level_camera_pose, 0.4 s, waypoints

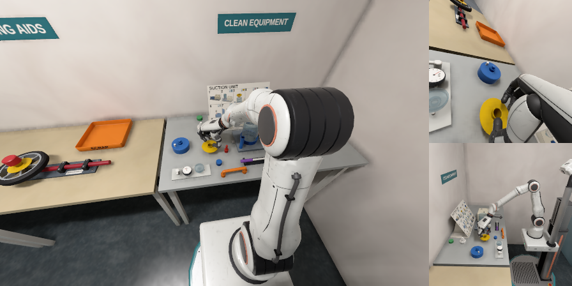R -27 631 572, 0 100 0, -80 0 60, 25, tips 24 34 155, 24 99 156, 9 62 105, -14 57 94, -30 56 84. Base. Camera 691, 0 74 68, 100 0 0
R493658393500600500420500560025t500500500i500500500m500500500r500500500l500500500 B500500500

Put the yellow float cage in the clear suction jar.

R493663393500600500420500560025i500500501
